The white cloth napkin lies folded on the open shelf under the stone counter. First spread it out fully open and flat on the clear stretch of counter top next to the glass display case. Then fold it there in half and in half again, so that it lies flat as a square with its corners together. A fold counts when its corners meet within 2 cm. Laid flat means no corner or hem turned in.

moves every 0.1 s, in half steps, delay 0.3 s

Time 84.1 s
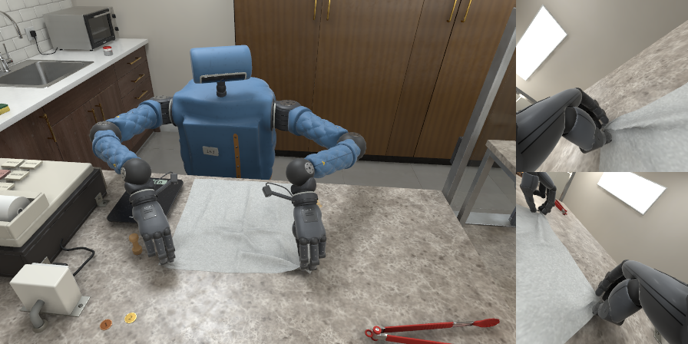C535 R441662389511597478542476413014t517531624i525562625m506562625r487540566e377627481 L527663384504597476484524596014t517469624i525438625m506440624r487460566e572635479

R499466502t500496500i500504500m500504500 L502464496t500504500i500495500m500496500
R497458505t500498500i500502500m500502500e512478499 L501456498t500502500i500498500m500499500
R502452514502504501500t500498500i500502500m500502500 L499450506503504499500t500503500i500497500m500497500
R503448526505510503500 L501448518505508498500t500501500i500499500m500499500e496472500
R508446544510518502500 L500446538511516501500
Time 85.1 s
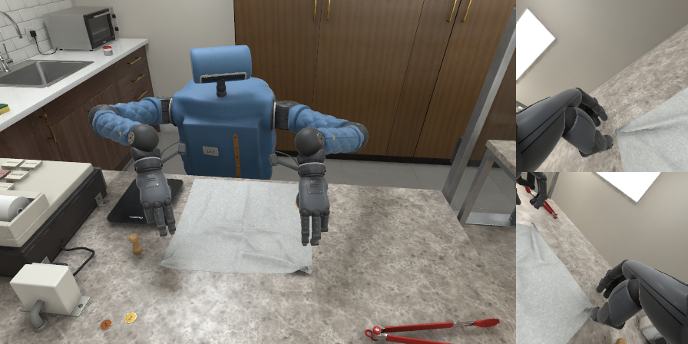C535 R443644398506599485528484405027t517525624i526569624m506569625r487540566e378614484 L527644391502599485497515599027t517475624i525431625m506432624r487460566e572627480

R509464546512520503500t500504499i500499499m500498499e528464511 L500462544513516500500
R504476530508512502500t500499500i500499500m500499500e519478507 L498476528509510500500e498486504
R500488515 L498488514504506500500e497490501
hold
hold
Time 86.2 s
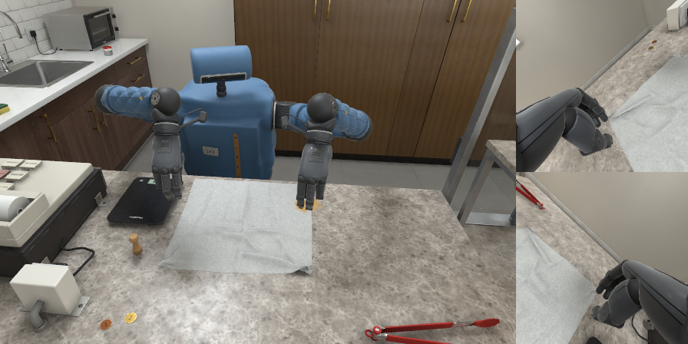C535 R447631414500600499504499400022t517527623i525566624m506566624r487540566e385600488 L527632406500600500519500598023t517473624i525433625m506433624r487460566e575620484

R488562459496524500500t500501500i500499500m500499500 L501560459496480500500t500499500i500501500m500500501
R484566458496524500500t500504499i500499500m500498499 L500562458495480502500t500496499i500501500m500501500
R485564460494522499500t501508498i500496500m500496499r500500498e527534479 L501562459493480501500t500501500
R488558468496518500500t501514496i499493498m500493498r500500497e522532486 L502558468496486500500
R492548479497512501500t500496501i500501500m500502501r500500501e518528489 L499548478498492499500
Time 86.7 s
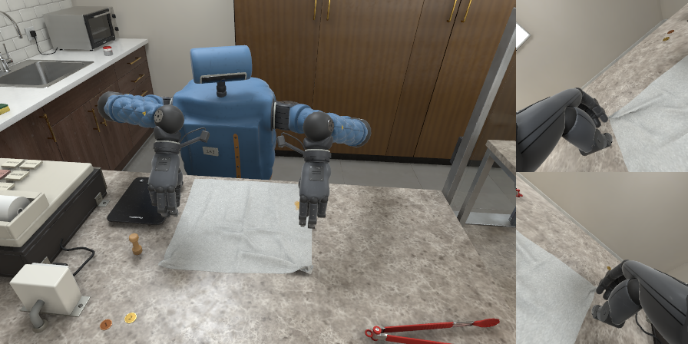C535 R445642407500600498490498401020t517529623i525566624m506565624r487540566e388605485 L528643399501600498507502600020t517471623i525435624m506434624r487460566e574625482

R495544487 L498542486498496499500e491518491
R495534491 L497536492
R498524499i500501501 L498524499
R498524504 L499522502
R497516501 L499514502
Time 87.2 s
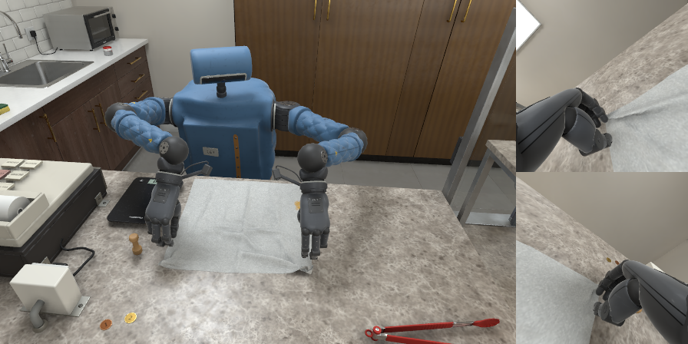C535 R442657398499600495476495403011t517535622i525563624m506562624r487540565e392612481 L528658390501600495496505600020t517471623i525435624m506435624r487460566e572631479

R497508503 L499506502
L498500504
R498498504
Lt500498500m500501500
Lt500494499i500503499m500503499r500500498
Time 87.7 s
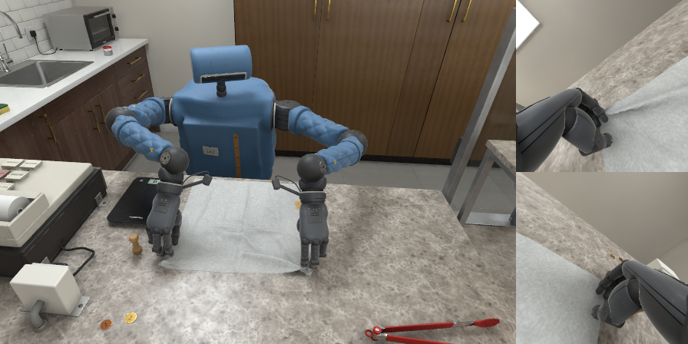C535 R442664397499600495476495403020t517528623i525565625m506565624r487540567e392615481 L528665389500600494496506600020t517472623i525435624m506435624r487460566e573634479

Ri500501500 Lt501492498i500504499m500504499r500500497
R499498502 L497498501498500495500t501495499
R497500501503500499500 L497498501498498490500t500499500i500501500m500501500r500500497
L497500503500498491500t499508502i500496501m500496501r500500503
Rt500497500i500503500m500503500 L497502501500500496500t499511502i501494501m500494501
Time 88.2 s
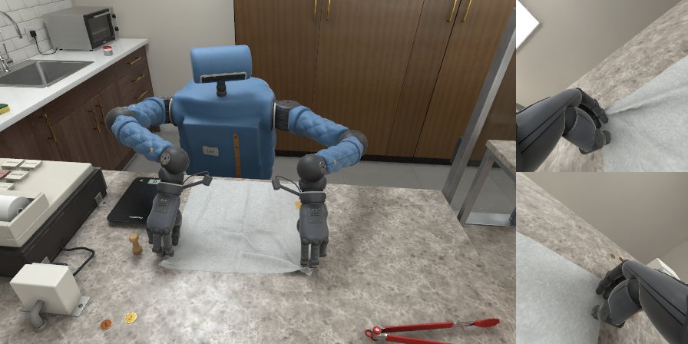C535 R442664397499600495476495403021t517528623i525565625m506565624r487540567e392615481 L528665389501600494496506600011t517465622i525438624m506438623r487460564e573634479

R498502499t499496500 L498502499t499514502i501494501m500494501
R497502497m500503500 L499504497502500501500t499513502i500497500m500497500
R497502497t499493501i500503500m500504500 L499506497t499516501i500496500m500496500
R497502497501500498500m500503500 L499506497503500499500i500498500m500498500
R497502497t500491500i500505500m500505500 L499506497t500518501i501494500m500495500
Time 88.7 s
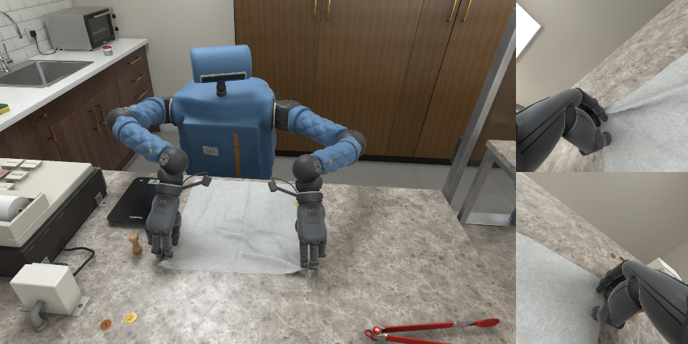C535 R442665397499600496476496403024t517527623i525568625m506567624r487540567e393616480 L528665389506600493496507600019t517469623i525433624m506433624r487460567e571633478

R497502497502500501500t500494500i500502500m500502500 L499506497503500499500t500515501i500497500m500497500
R497502497t500490500i501505500m500505500 L499504497t500518500i501494500m500494500
R497502497t500493500i500503500m500502500 L499506497t500514500i500497500m500497500
R496502498t500489500i501506500m500506500 L499504497t500515499i501494500m500494500
R498502499t500493500i500502500m500503500 L498504499502500501500t500513500i500495500m500495500
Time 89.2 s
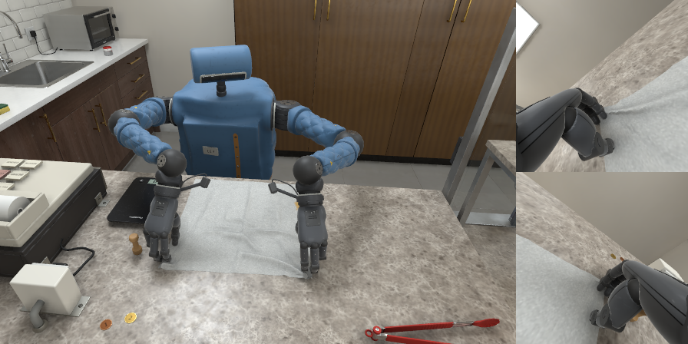C535 R442665395500600498476498403037t517519623i526573625m506573625r487540567e394617480 L528665387506600495496505600038t517482623i526427624m506427624r487460567e569633477

R499502497t500490500i501506500m500506500 L499504497t501513499i501494500m500494500
R497502497t500494500i500503500m500503500 L499502497t501510499i501494500m500494500
R497502497t500491500i501507500m500506500 L499502497m500495500
R497502497500500500500t500495500i500504500m500503500 L499502497t501506500i501494500m500494500
R497502497t500492499i501506500m500506500 L499502497t500503500
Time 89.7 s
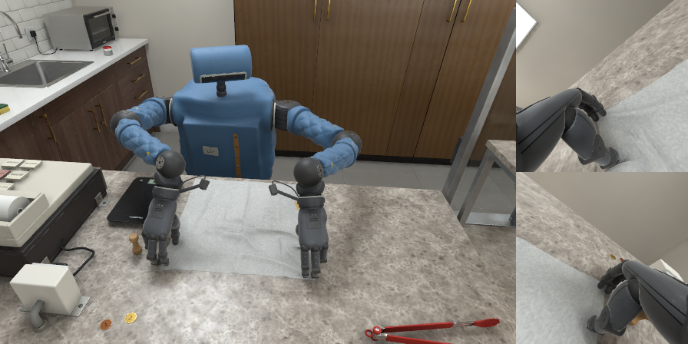C535 R441665393500600498476498403053t517510623i526579625m506579625r487540567e396617480 L528665385505600497495504600061t516497623i527420625m506420625r487460567e567633476

R497502497 L499502497t500503500i501494500m500494500
R497502497t501493499i501508500m500506500 L498504495500500500500t500501500m500496500
R497500497i501509500m500506500 L498504495t500501500i500495500m500495500
R497502497t501494500i501512499m500507500 L500504496t500500501
R497502497t500498501i501509499m500507500 L500504496i500496500m500496500
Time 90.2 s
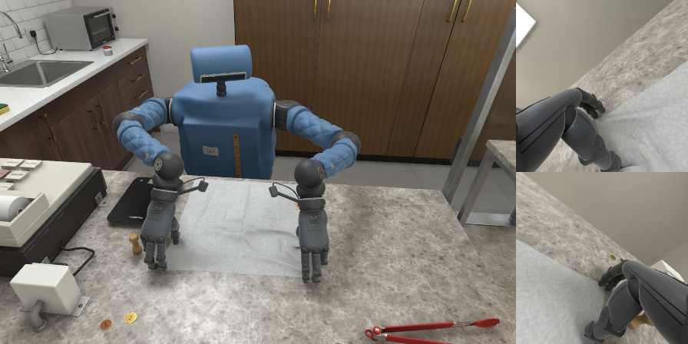C535 R441665392500600498476498403069t517500623i527585625m506587625r487540567e397619479 L528665383505600497496503600078t517505622i527410625m506410625r487460567e566633475

R497502497t500498501i500505500m500509500 L500504496t500499501i500496500m500496500
R496502498t500500501i500500501m500508500 L500504496t500497501
R496502498t500501500i500498500 L499504497500500500500t501496501i500499500
R497502501t500503501i500499500m500501500 Lt501494501
Rt500512502i500496501m500493500r500500498 Lt501493501m500499500
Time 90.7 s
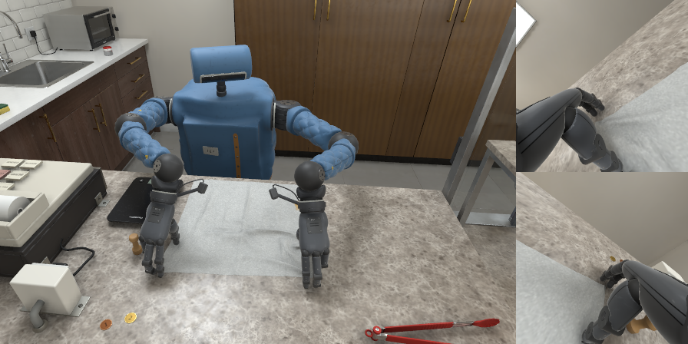C535 R440665390500600498476498403088t517493623i528599625m506597624r487540567e399619479 L528665382505600497495503600088t517509622i528404625m506404625r487460567e564633474

Rt500522502i499492501m500488500r500500497 Lt501493501
R497502503500500500500t501525502i499490501m500487500 Lt501493502
Rt500497499i500503499m500503500r500500502 Lt501493502
R497506501t501489498 Lt501493502
Rt500485497r500500502 Lt501492501
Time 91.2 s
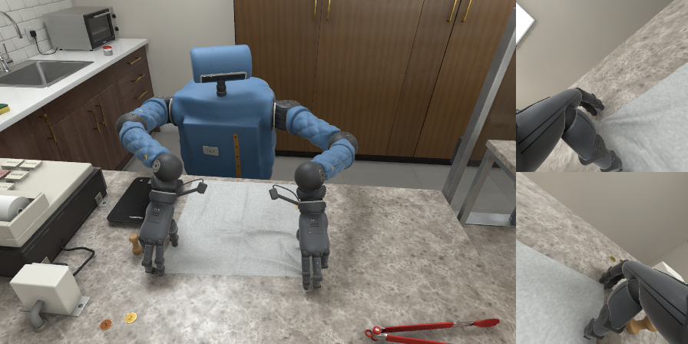C535 R440665390500600498476498403071t516504625i528591626m506591624r487540565e400620479 L528665381505600498495502600086t517506623i528404625m506403624r487460567e564633474

Rt501489498
Rm500502500 L500504500496500498500t501492501
R499498502 L501504498494500499500
R499494502t499500500m500502501 L500504496492500498500
R499488502t500502500 L502504492494500499500
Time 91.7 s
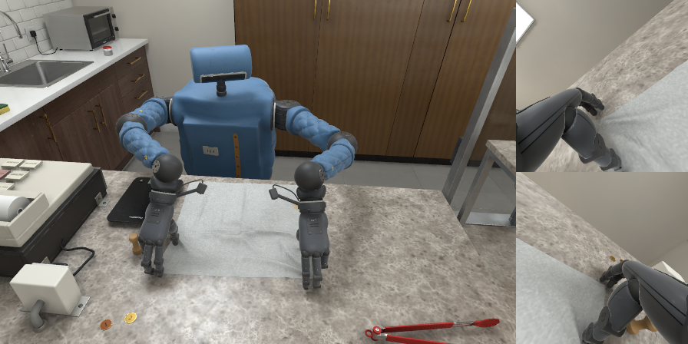C535 R440665390500600498476498403085t517494623i528596625m506595624r487540567e400620479 L528665381505600498495502600084t517504624i528404625m506403624r487460567e563633474

R497480501t500506501i500499500m500498500 L502502492t501495501i500501500m500501500
R497476501t500511502i500496501m500495500r500500499 L501498494
R499474502t500506501i500497500m500496500r500499500 L500488496t500497500
R498470504t500510501i500496500r500500499 L498474499t500492501i500504501m500504500r500500499
R497468507500498500500t500501500i500501500m500498500r500500501 L497464505497502501500t500486501i499508501m500508500r500500497
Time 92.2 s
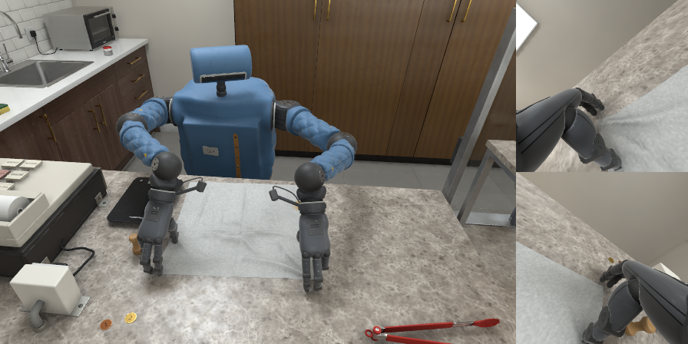C535 R440663389499600498476498403084t517495623i528596625m506596625r487540567e400619479 L529665379506600496496505600083t517504624i528404625m506404624r487460567e563633474

R496468514498496499500i500501500m500500499 L499464513497504501500t501476500i499513501m500513500
R495472515498496499500t500505500i500496500m500496500r500500499 L501466516499504502500t500501499i500501499m500503500r500500501
R494474517498496499500t500500499i500500499m500498500r500500499 L502468519499506502500t500506499i500500499m500501500
R493474519498494499500t500502499i500496499m500495500r500500501 L503470521499506502500t499506499i500501499m500502500
R493474519500494500500t500503500i500496500m500495500r500500501 L502470523501506503500i500504500
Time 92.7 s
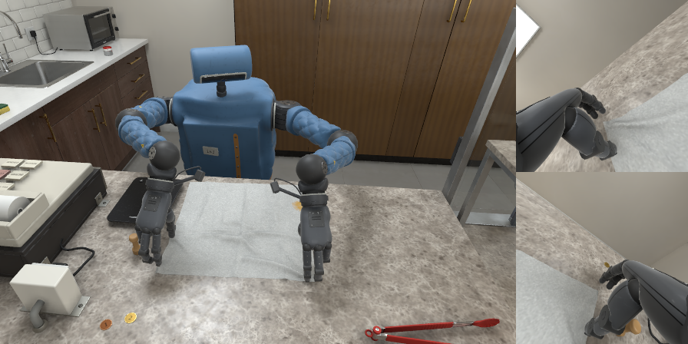C535 R440655390500600498478498403074t517503624i528593625m506592624r487540567e400616480 L529658380505600494497506600053t517484625i527415626m506414625r487460564e563631474

R493474519500494500500t500505500i499490500m500494500 L501468522501506503500t500497500i500505500m500505500
R495474520497494501500t500505500i499494500m500495500 L503468521499506502500t500496500i500505500m500505500
R493474519497494501500t500509500i500495500m500495500 L502470521500506500500t500496500i500505500m500505500
R493476519500494500500t500504500i500495500m500495500 L503470521502506501500t500496500i500505500m500505500
R493474519500494500500t500508500i499494500m500491500e488488508 L502470521501506503500t500496500i500505500m500505500
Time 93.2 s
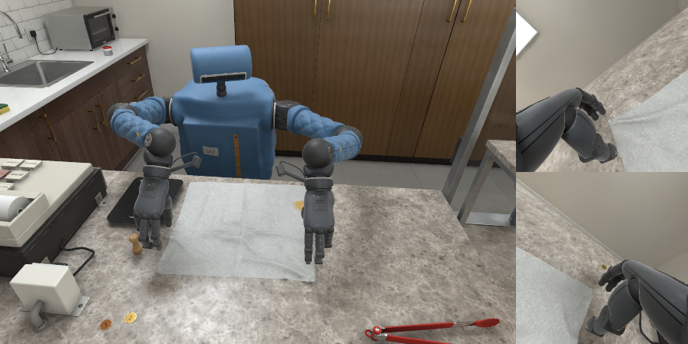C535 R439649394500600497483497402059t517508624i527584625m506585625r487540567e394612482 L530650385502600494503506600056t517490624i527417625m506417625r487460566e567628476

R496474518498494499500t500503500m500495500e488486508 L501468522501506503500t500496500i500505500m500505500
R495476515498494499500t500504500i500495500m500495500 L502472521501506503500t500496500i500505500m500505500
R494482513t500503500i500495500m500495500 L501478516499504502500t500496500i500505500m500505500
R496490509500498500500t499504500i500495500 L500486509500502500500t500496500
Rt499504500 Lt500495500i500502500
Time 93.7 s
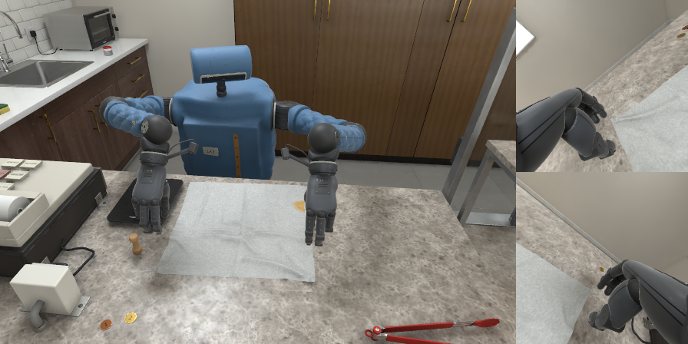C535 R438643398500600495488495401043t517517624i526577625m506576625r487540567e388607484 L531644390501600494508506600043t517484624i526424625m506425625r487460566e570626479

Rt500502500i500499500 Lt500496499i500503499m500502499
Rt501510498i500495499m500495498r500500498 L498498504t501490498i500506499m500505499r500500498
Rt500502500i500499500m500499500r500500499 Lt500499500i500499500m500499500r500500501
R501504498t500506499i500497500m500497500r500500499 L496504498t500501500i500499500m500499500r500500501
R504518486t500499500i500501500m500501500r500500501 L492518490t499503501i500498501m500498501
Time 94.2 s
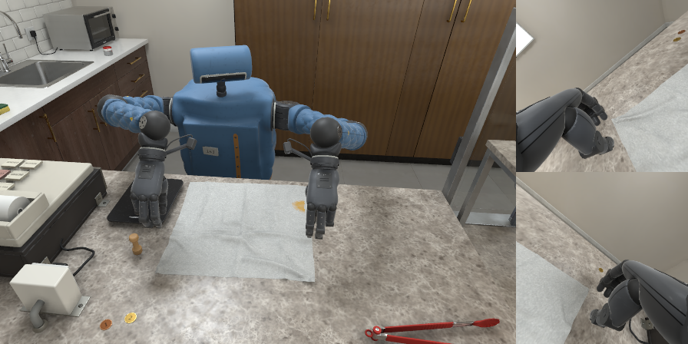C535 R437641399500600495490495401033t517522624i526571624m506570624r487540567e387606485 L531641391500600494510506599030t517477623i526430624m506430624r487460566e571625480

R508536473499498502500t500506499i500497499m500497499r500500499 L489536482500498500500t500499500m500501500e484510486
R512548464t500500501i500500501m500499500r500500501 L487546472500496500500t500492498i500504499m500504499r500500498e480514486
R514552460t500506499i500497500m500497500r500500499 L486548469t500499500i500501500m500501500r500500499
R515550463498498499500t500497501i500502501m500502501r500500501 L484548473499498502500t500493499i500504499m500503499r500500499
R512548468t500503500i500498500m500499500r500500499 L487548476t500502502i500500501m500501501r500500501
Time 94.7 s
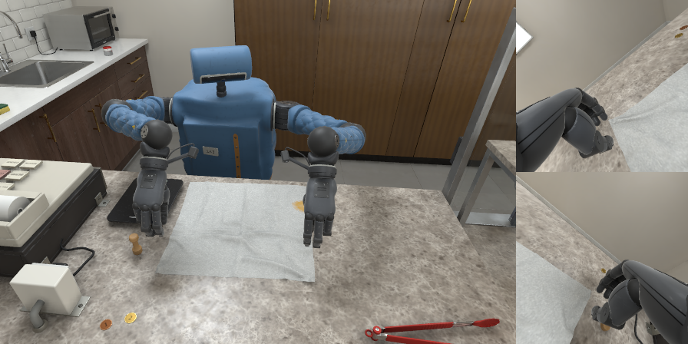C535 R438645396499600495491495401024t517527623i525568624m506568624r487540566e390609483 L530645389500600495509505599029t517476623i526430625m506430624r487460567e570627478

R506540477t500497501i500499500m500500501r500500501 L489542482500498500500t500497500i500502500m500502500
R502534486i500499500 L492534488t501489497i499506498m500506498r500500498
R500528496 L495526496t500502500i500501500m500500501r500500501
R498520499 L496518498i500498501m500498501r500500501
R497514503 L497512501
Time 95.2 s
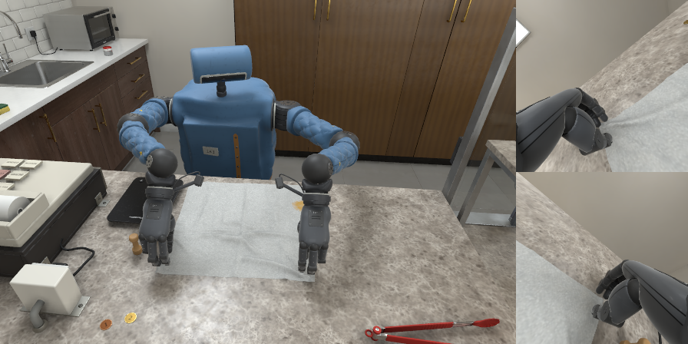C535 R442660385499600495492495400021t517529623i525566625m506566625r487540566e401619479 L527660380499600495507505600020t517470623i525434624m506434624r487460566e565632475

L499506502
R498500504
hold
hold
hold
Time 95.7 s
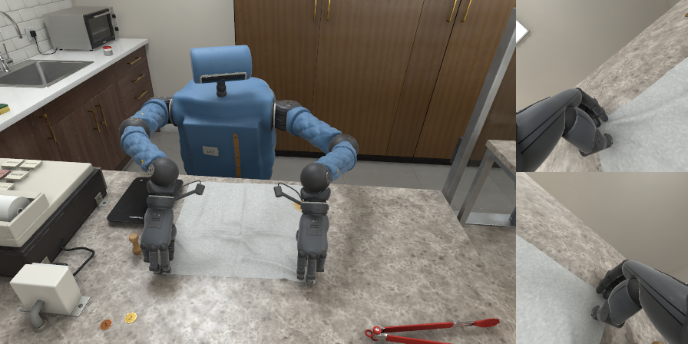C535 R442664384499600494492494401023t517527624i525567625m506566625r487540567e402623478 L526665380500600495507505600023t517473623i525434625m506434625r487460567e564635474

hold
R497498505
R497500505
R497500505
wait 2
L497498503
R497502505t500499500 L497500503
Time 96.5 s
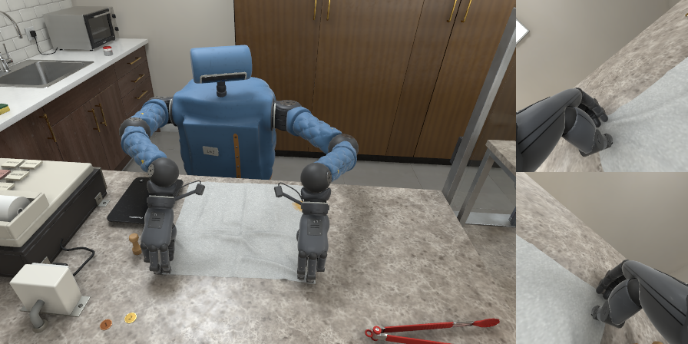C535 R443664384499600494492494401022t517528623i525567625m506566625r487540567e402623478 L526665380500600495507505600023t517473623i525434625m506434625r487460567e565635474

R497504505 L498504504
R498506504 L498508504
Rt500500501i500497500m500497500 Lt500497500i500503500m500503500
R497508503t500504499i500497499m500497499 L497508501t501495499i500504499m500503499
Rt501515496i499492498m500492497r500500497 L498510499t502484496i499509497m500507497r500500497
R497508501t503525491i499488496m500488495 Lt503475492i499512496m500511496
Ri499489497r500500497 L500508500t503477492i499510497m500510496r500500497
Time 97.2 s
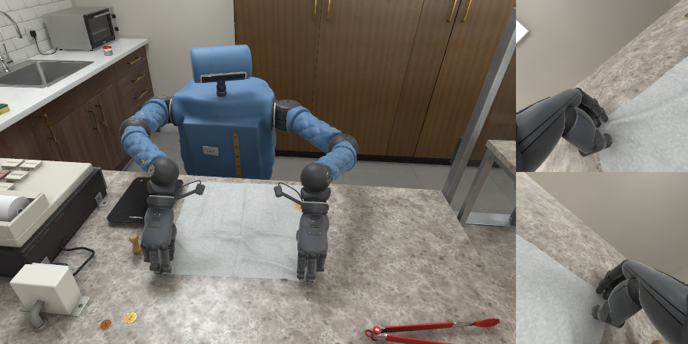C535 R443664384500600494492494401020t517529623i525565625m506565625r487540567e402623478 L526665380499600495507505600020t516472623i525435625m506435625r487460567e565635474

Rt502514494i499492497m500492497r500500497 Lt502485494i499507498m500507497r500500497
R497502505t501510496i499493498r500500497 Lt502488495i499507498m500505498r500500497
Rt501509497r500500497 L500504504r500500497
Rt501506498i499494498m500498500r500500497 L498506504t501492497i499507498m500505499r500500497
R498504504t501502500i500495499m500500501 L499508502t501496499i500506499m500503500
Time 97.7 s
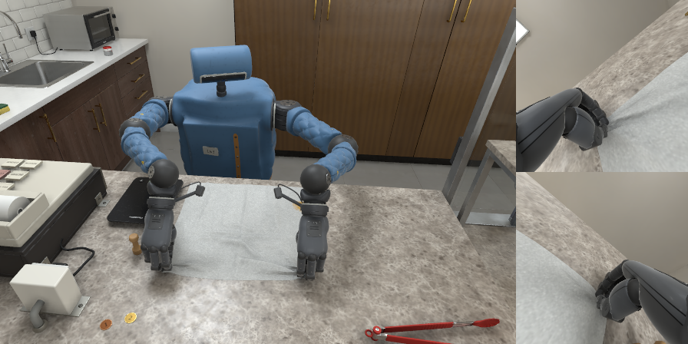C535 R442665384500600494492494401000t518547618i524557622m506552620r487540562e402623478 L526665379499600495507505600000t518454619i524444622m506444621r487460562e564635474

R498506504t500498501i500497500m500502502r500501498 L499510502t500500501i500504500m500501501r500499497
Rt500496502i500499500m500503502r500501498 Lt500502502i500502500m500500501
Rt500498501i500498500 Lt500500501i500502500m500501500
Rt501506498i500495499m500498499r500501499 L500512504t501494498i500505499m500503499r500499499
Rt502513494i499491497m500494497 Lt502491496i500506498m500505498
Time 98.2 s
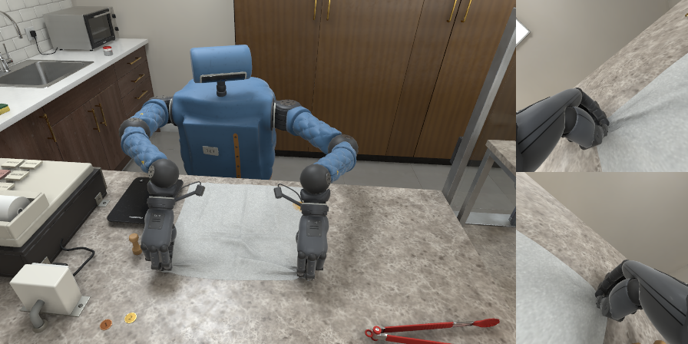C535 R442665384500600494492494401000t518546619i524556623m506552621r487541559e401623478 L526665379499600494507506600000t518454619i524445623m506445622r487459558e565635474

Rt502516493i499490497m500492497r500501500 Lt503483492i499511496m500508496r500499500
Ri499490496m500493497r500501500 Lt503483492m500508496
Rt503515493i499489496 Lt503483492i499512495
Rt503516493i499488496m500494497
R498506504 Lt503483492
Lm500506497
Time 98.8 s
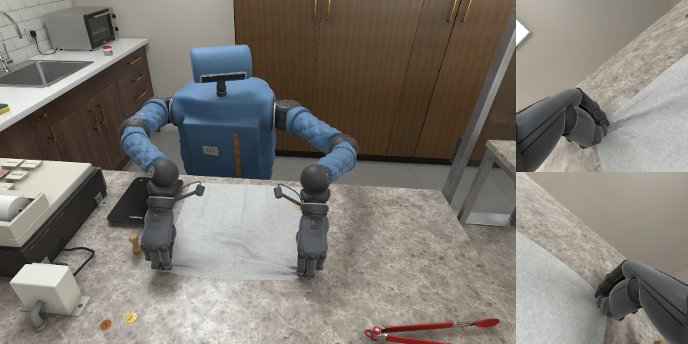C535 R442665384500600493492493401000t517547619i524555623m506550621r486542557e401623478 L526665379499600494507507600000t517454620i524446624m506450621r486457557e565635474

Rt503517492i499487495m500493497 Li499513495r500500499
Rr500500499
hold
R497500505t503518491i499486494m500493496 L500506504t503482492m500507497
R498492508 L501498507
R499480513 L501486512
R499470517 L501474518t504482491i499514494
R500466524 L499464522m500508496
R499470526 L500468524
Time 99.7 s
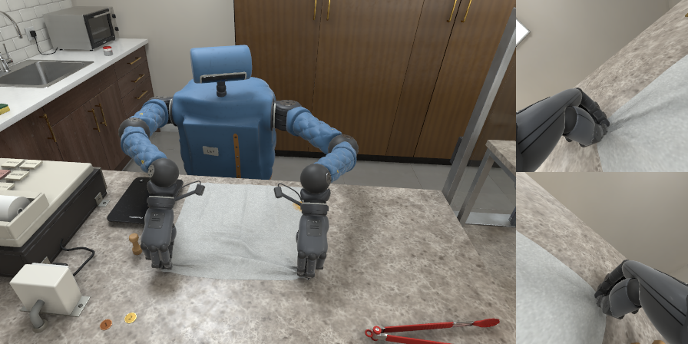C535 R443665385500600494492494401000t517547620i524555624m506548622r486543556e401623478 L526665380499600494507506600000t517453621i524446624m506450622r486457556e565635474

R498476519 L500478520
R500486513 L500484513t503482491
hold
R497496505 Li499515494
hold
